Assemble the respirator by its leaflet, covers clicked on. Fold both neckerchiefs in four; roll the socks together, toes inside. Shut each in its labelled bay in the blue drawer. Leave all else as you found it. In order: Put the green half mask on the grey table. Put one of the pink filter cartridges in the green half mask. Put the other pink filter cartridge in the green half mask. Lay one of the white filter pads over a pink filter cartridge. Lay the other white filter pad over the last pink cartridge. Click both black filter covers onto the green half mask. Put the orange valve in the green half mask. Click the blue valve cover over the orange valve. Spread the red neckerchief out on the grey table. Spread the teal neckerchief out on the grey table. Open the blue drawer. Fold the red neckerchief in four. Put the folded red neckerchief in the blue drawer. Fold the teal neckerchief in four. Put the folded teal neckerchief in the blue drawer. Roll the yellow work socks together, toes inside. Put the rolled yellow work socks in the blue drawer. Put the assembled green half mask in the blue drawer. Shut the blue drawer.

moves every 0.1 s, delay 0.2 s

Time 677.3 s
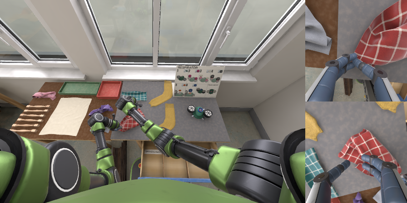C557 R464697355510599497471500404027t500477645i512521647m488521647e517639280 L430713323501600509600499500000t500500643i512494648m488490645e448655239 E500557

R492505498501512502500
R492505498501512502500
R491504499500512502500
R492504498500512503500
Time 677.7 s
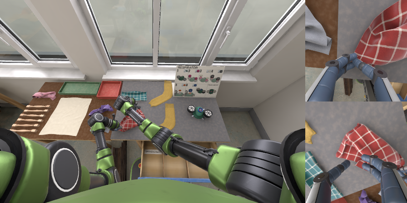C557 R461698355507600497458500409027t500477645i512521647m488521647e514637282 L430713323501600509600499500000t500500643i512494648m488490645e448655239 E500557

R492504498500511503500
R492505498501511503500
R492505498501512502500
R492504498501512502500
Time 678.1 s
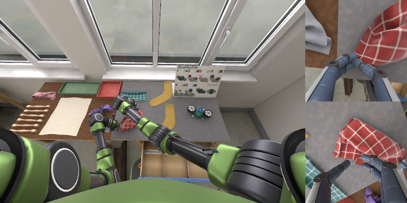C557 R458700354503600496446499416027t500477645i512521647m488521647e511634284 L430713323501600509600499500000t500500643i512494648m488490645e448655239 E500557

R492504499501512503500
R492505499500512503500
R491505499500511503500
R490509498500510502500
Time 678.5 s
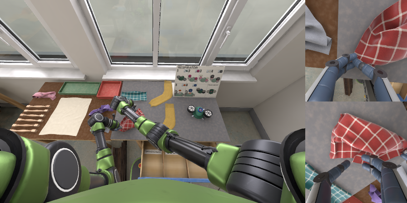C557 R455702354500600497435498424027t500477645i512521647m488521647e508631286 L430713323501600509600499500000t500500643i512494648m488490645e448655239 E500557

R488512499501507501500
R489514499500504501500
R491512499
hold
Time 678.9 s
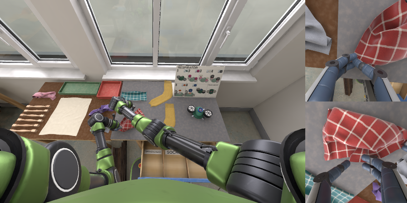C557 R450707354498600497428497431027t500477645i512521647m488521647e502625290 L430713323501600509600499500000t500500643i512494648m488490645e448655239 E500557

hold
hold
hold
hold
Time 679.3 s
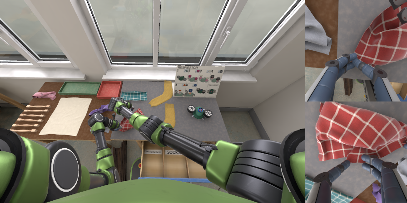C557 R450708354497600497428496431027t500477645i512521647m488521647e501622291 L430713323501600509600499500000t500500643i512494648m488490645e448655239 E500557

hold
R501500499501500500500
R501501499501499501500
R501502498502499502500
R501503498502498503500
R502504498502498503500
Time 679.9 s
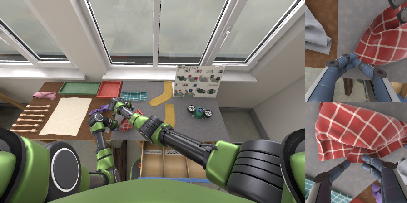C557 R449709354496600498428496431027t500477645i512521647m488521647e501623290 L430713323501600509600499500000t500500643i512494648m488490645e448655239 E500557

R501504499502497504500
R501504499503497504500
R501505499503497504500
R501506499503497503500
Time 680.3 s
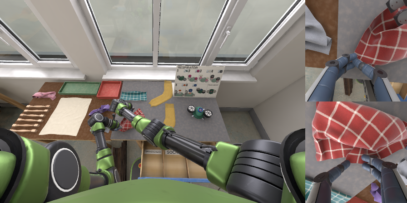C557 R449710354492600501431495428027t500477645i512521647m488521647e504627288 L430713323501600509600499500000t500500643i512494648m488490645e448655239 E500557

R501508499502497503500
R501509499
R501510499
R501508499
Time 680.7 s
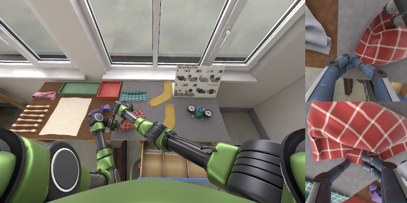C557 R449713354489599503433495426027t500477645i512521647m488521647e506630286 L430713323501600509600499500000t500500643i512494648m488490645e448655239 E500557

R501506499
hold
R501501499
hold
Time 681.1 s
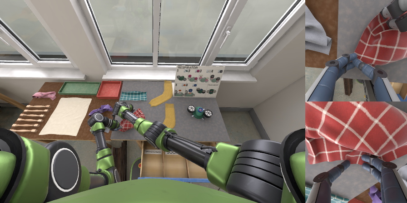C557 R449716354489599503433495426027t500477645i512521647m488521647e506629287 L430713323501600509600499500000t500500643i512494648m488490645e448655239 E500557

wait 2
R501500499
R501501499
R500502499
R500503499
R500503499
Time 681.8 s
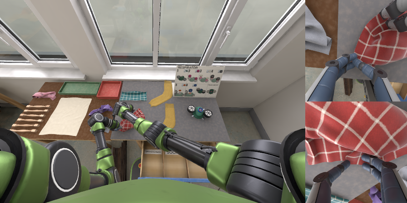C557 R449716354489599503433495426027t500477645i512521647m488521647e505629287 L430713323501600509600499500000t500500643i512494648m488490645e448655239 E500557

L501500500
R501502499
hold
Rt500499501
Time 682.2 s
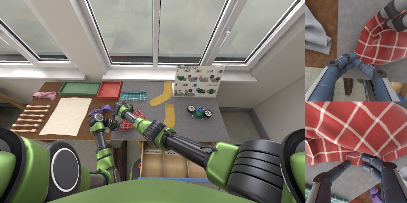C557 R449717355489599503433495426026t500478645i512521647m488521647e504628288 L430713323501600509600499500000t500500643i512494648m488490645e448655240 E500557

Ri500500499
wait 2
Rt500504501i500496501m500494500
hold
Rt500504500i500496500
Rt500505500i500494500m500494500
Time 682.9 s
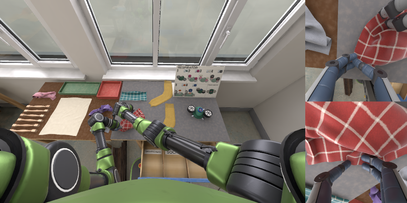C557 R449716355489599503433495426020t500481646i512519647m488518647e504628288 L430713323501600509600499500000t500500643i512494648m488490645e448655240 E500557

Rt500505500i500494500m500494500
Rm500494500
Rt500505500i500494499m500494499
Rt500505500i500494499m500494499
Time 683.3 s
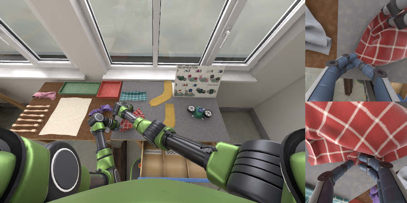C557 R449716355489599503433495426009t500486645i512513647m488511647e504628288 L430713323501600509600499500000t500500643i512494648m488490645e448655239 E500557

Rt500505500i500494500m500494500
Rt500505500i500495500
R501503498t500505500i500495500m500495500
Rt500505500i500494500m500495500
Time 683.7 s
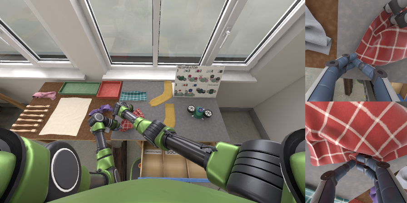C557 R449716355489599503433495426000t500491646i512508647m488505647e504628288 L430713323501600509600499500000t500500643i512494648m488490645e448655239 E500557

R502503498t500500499i500494500
R502503497t500503499i500497499m500497499
Rt500513494i500490495m500489495
Rt500523488i500484491m500483490
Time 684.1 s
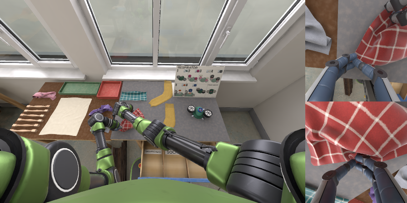C557 R448716355489599503433495426000t500490646i512506648m488504648e504627288 L430713323501600509600499500000t500500643i512494648m488490645e448655240 E500557

Rt500528483i500480489m500478487
R502502498t500527484
hold
R502502498
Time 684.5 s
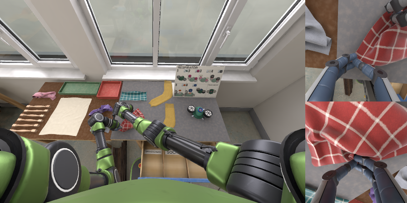C557 R449717354489599503433495426000t500494645i512504646m488503647e505628288 L430713323501600509600499500000t500500643i512494648m488490645e448655239 E500557

hold
R501503498
hold
hold
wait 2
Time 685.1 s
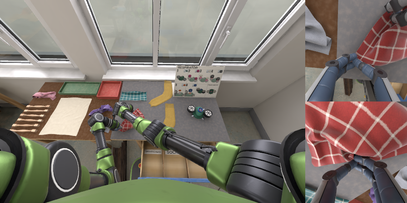C557 R449717355489599503433495426000t500494645i512504646m488503647e504627288 L430713323501600509600499500000t500500643i512494648m488490645e448655239 E500557

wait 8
R502500498
R503498498
R503495499
R503492499
R503489500
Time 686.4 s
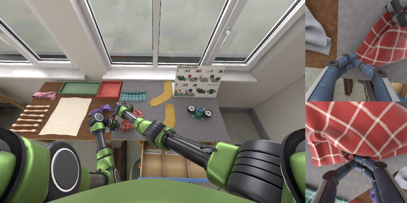C557 R449716354489599503433495426000t500494644i512504646m488503647e505628287 L430713323501600509600499500000t500500643i512494648m488490645e448655239 E500557

R503488500
R503488500
R503488500
R503488500
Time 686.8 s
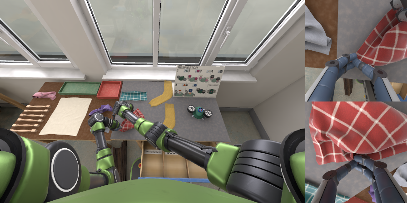C557 R450713355489599503433495426000t500494644i512504646m488503647e507631286 L430713323501600509600499500000t500500643i512494648m488490645e448655239 E500557

R503490500
R502492500
R502494500
R501495500
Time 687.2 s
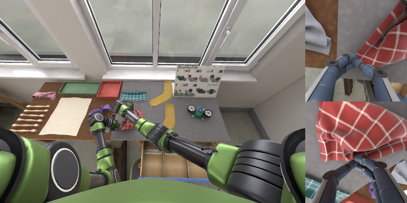C557 R451710355489599503433495426000t500495644i512504646m488503647e509632285 L430713323501600509600499500000t500500643i512494648m488490645e448655239 E500557

hold
hold
hold
R504497500501501501500 L500489501
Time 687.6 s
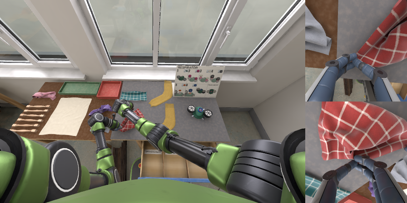C557 R450708355489599503433494426000t500495644i512504646m488503647e509632285 L430713323501600509600499500000t500500643i512494648m488490645e448655239 E500557

R506494501 L499479504502500501500
R509487502502502501500 L498471508503499501500
R510479502502503501500 L498470510504499500500
R511473502503503501500 L498470512504499500500
R511470503503503501500 L497470514505499500500
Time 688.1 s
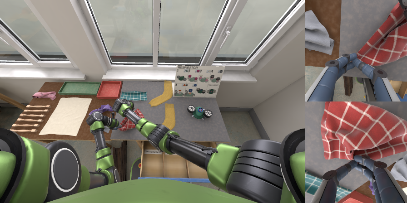C557 R452706356488599504432495427000t500495644i512504646m488503647e512635283 L430706325500599511600500500000t500500643i512494648m488490645e448655240 E500557

R511470503503504501500 L498469515505499500500
R511469504502504501500 L498469516505499500500
R511470503502504501500 L499470518505499501500
R511470504503503501500 L499470518505500501500
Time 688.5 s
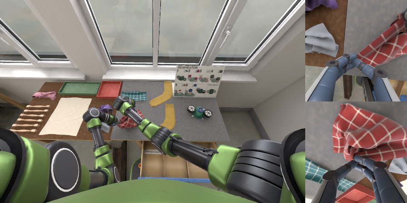C557 R456696357487599508429496430000t500495644i512504646m488503647e515638282 L428696330500599517600500501000t500500643i512494648m488490645e446655243 E500557

R511471505503503501500 L499471519505500501500
R511472505503503501500 L499471519505499500500
R510472505502504501500 L500472520505499500500
R509473505502504501500 L500473521505499500500
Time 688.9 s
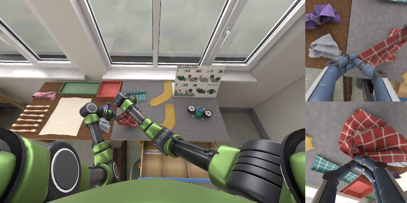C557 R459686359485598512427497432000t500495644i512504646m488503647e517639281 L428686337499597522600500502000t500500643i512494648m488490645e444655248 E500557

R509473506502504501500 L501473522506499500500
R509474507503503501500 L501474523506499500500
R509474507503503501500 L501474524506499500500
R509474507503504501500 L502475524505500501500
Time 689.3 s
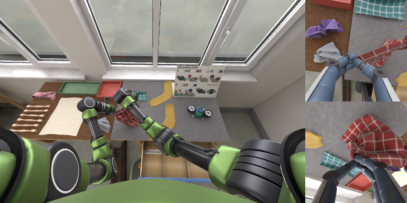C557 R462677361485598515424498436000t500495644i512504646m488503647e518639282 L428677344499596528600500503000t500500643i512494648m488490645e441655254 E500557

R508475507503504501500 L502475524505500501500
R508476508503504501500 L502476525505499501500
R507477508503503501500 L502476526505499500500
R507477509502503501500 L503476527505499500500
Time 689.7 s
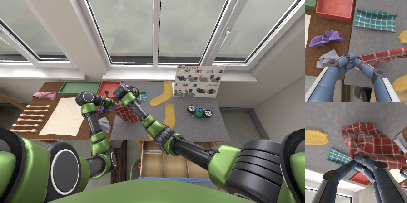C557 R464669364484597519421499439000t500495644i512504646m488503647e518638283 L428669353498594534600501504000t500500643i512494648m488490645e439654262 E500557

R506477510502503502500 L504477527506499500500
R506477510503504502500 L504478527506499500500
R506480509 L504480525505499500500
R505483508502503501500 L504483523504500500500
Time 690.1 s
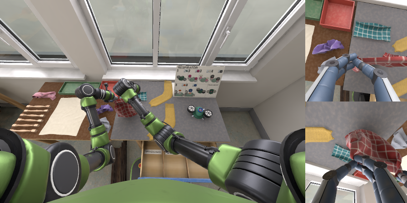C557 R466660368483596523418499442000t500495644i512504646m488503647e517637285 L429660364498591540600500505000t500500643i512494648m488490645e437652269 E500557

R504486507502502501500 L503486519504500501500
R503489505502502500500 L503489515
R503493503 L502493508
hold
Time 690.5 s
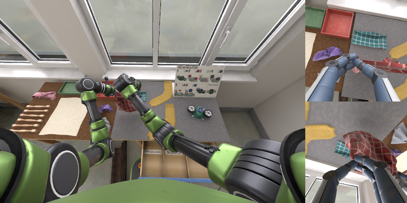C557 R467656372483595526417500445000t500495644i512504646m488503647e516635288 L429656372497590544600500505000t500500643i512494648m488490645e435650276 E500557

L501498500501500500500
hold
hold
hold
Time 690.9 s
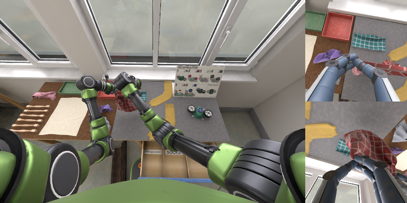C557 R468654372483595526416500446000t500495644i512504646m488503647e515635289 L430655374497589545600501505000t500500643i512494648m488490645e435650277 E500557

hold
hold
hold
L502499499
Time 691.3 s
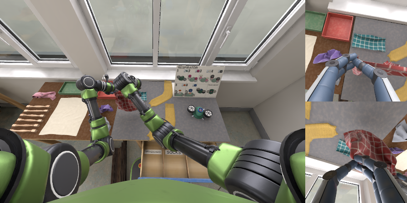C557 R468654373483595526416501446000t500495644i512504646m488503647e515635289 L430655374497589545600500505000t500500643i512494648m488490645e435650277 E500557

hold
hold
hold
hold
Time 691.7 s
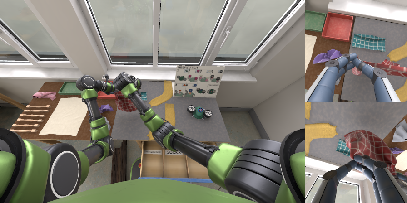C557 R468654373483595526416501446000t500495644i512504646m488503647e515635289 L430655374497589545600501505000t500500643i512494648m488490645e435650277 E500557

hold
hold
hold
hold
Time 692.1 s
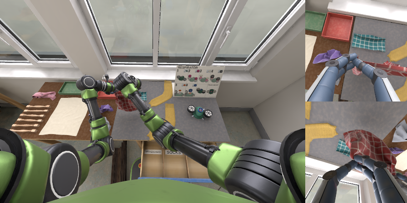C557 R468654373483595526416501446000t500495644i512504646m488503647e515635289 L430655374497589545600501505000t500500643i512494648m488490645e435650277 E500557

hold
hold
hold
hold
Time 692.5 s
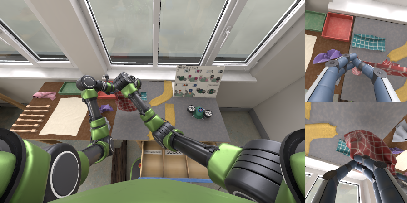C557 R468654373483595526416501446000t500495644i512504646m488503647e515635289 L430655374497589545600500505000t500500643i512494648m488490645e435650277 E500557

hold
hold
hold
hold
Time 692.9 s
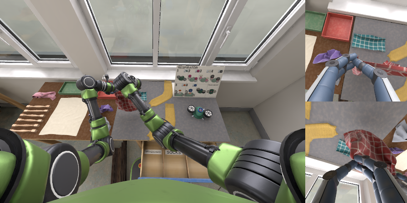C557 R468654373483595526416501446000t500495644i512504646m488503647e515635289 L430655374497589545600500505000t500500643i512494648m488490645e435650277 E500557

hold
hold
R501503502499500501500 L501502502500499500500
R501507505 L501506505499499499500
R501511508 L501511508
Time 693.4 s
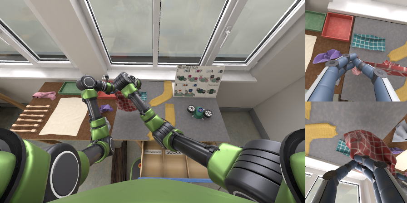C557 R467655373483595526416500445000t500495644i512504646m488503647e516635289 L430655374497589545600500505000t500500643i512494648m488490645e435650277 E500557

R501515508499499500500 L501515508498499500500
R501517503 L501517502497499500500
R501518494 L501517494497499500500
R501516486500499500500 L501516486497499500500
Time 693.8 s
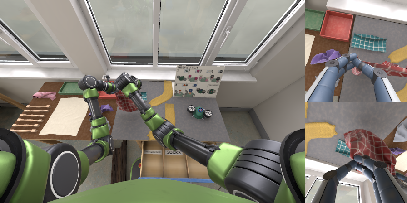C557 R467660375483595525417499445000t500495644i512504646m488503647e516634290 L430660377497590543600500506000t500500643i512494648m488490645e435649278 E500557

R500515480 L501515480497499500500
R500513478500499499500 L500513478496500500500
R500514477 L500513478496500500500
R500513478499499499500 L500513478496499500500
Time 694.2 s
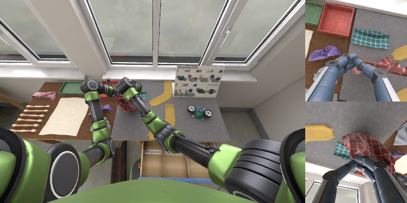C557 R467665370483595524417499444000t500495644i512504646m488503647e518638285 L430665371497592539600500507000t500500643i512494648m488490645e436651273 E500557

R501514478499499500500 L500514478496499500500
R501514478499498500500 L500514479497499500500
R501515478 L501515479497499500500
R500516480 L501516480497499500500
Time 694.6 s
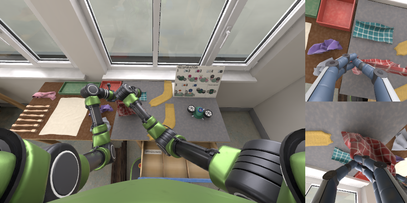C557 R467670363483596523418499443000t500495644i512504646m488503647e520641280 L430670364497594535600500508000t500500643i512494648m488490645e438653268 E500557

R500517481500499500500 L501517481496499499500
R500517481 L500517482496499499500
R500518481499499499500 L500518482496499500500
R501518481499499499500 L500518482496500500500
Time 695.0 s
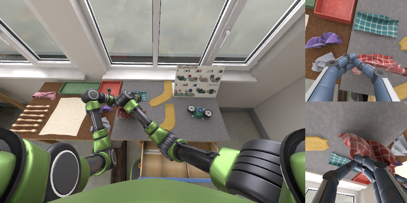C557 R467676355483596523419499441000t500495644i512504646m488503647e523644275 L430676357497595531600500510000t500500643i512494648m488490645e440654261 E500557

R501518481 L500518481497500500500
R501518481499499500500 L500517481497499500500
R500518481 L501518481497499500500
R501518481499499500500 L501517482496499500500
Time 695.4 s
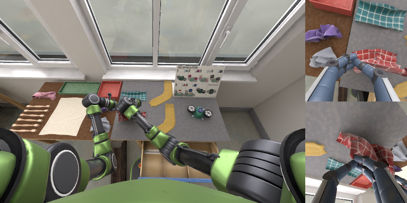C557 R467682349483596522420500441000t500495644i512504646m488503647e525646271 L429683350497596527599500510000t500500643i512494648m488490645e441655255 E500557

R500518482500498500500 L501518482496499500500
R500518482 L500518482496499500500
R500518482 L500518482497499500500
R501518481499499499500 L500518482497499499500
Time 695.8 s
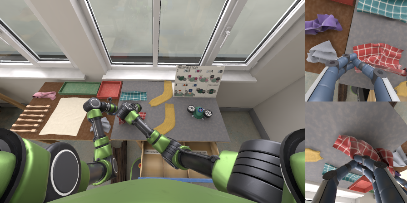C557 R466689343483596521421499439000t500495644i512504646m488503647e528648267 L429689345497597523599500511000t500500643i512494648m488490645e443655251 E500557

R501518481 L500517482497499499500
R501518481 L500518481496499500500
R501518481500499500500 L501518482496500500500
R500517481500498500500 L501518481496500500500
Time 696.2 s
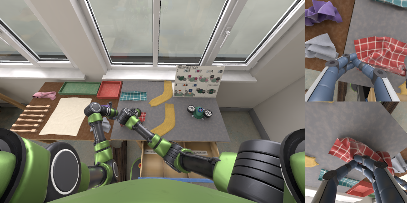C557 R466695337484597520421500439000t500495644i512504646m488503647e530650264 L429695339498598519599500513000t500500643i512494648m488490645e445655246 E500557

R500517482 L500518481497499500500
R500518481499499500500 L500517482497499500500
R500518481499499500500 L500517482497499500500
R500518481 L500517482497499499500
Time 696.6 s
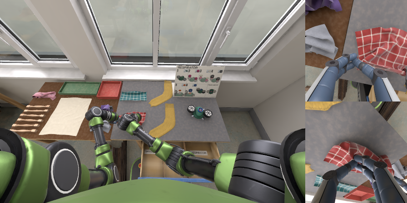C557 R466701331484597520422500437000t500495644i512504646m488503647e533651260 L429702332498599515599500513000t500500643i512494648m488490645e446655242 E500557

R501518482 L500518482496499499500
R500516483499499500500 L501517483
R500514485 L501515485497500500500
R501512487500499499500 L500511488
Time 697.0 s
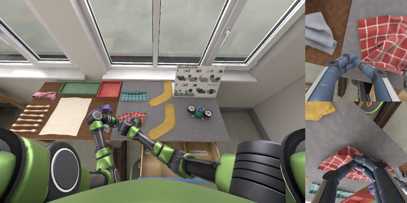C557 R466708325484597519423499437000t500495644i512504646m488503647e535652258 L429708327499599511599500514000t500500643i512494648m488490645e448655239 E500557

R501509490500499499500 L500509490498500500500
R501505494
R501502497
hold
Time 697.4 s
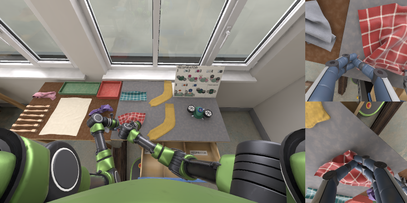C557 R465711322484597518423500436000t500495644i512504646m488503647e535652257 L429712323499600509599500514000t500500643i512494648m488490645e449655238 E500557

hold
L501499499
hold
Rt500521488i500484492m500482490 Lt500484489i500521488m500512494
Rt500507495i500497496m500496495 Lt500499497i500507494m500503498
Rt500489500i500512500m500512499 Lt500516502i500491498m500492501
Rt500483501i500517501m500517500 Lt500522503i500485499m500488502
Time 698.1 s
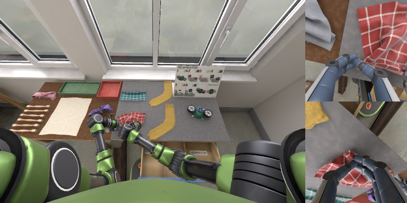C557 R465712321484597518423500436000t500495644i512504646m488503647e535652257 L429712323499600509599500514000t500500643i512494648m488490645e449655237 E500557

Rt500480502i500517501m500519501 Lt500522504i500484501m500487503
Rt500489502i500510501m500511501 Lt500511502i500490501m500493502
Rt500497500i500503500m500504500
Rt500501500 Li500499500
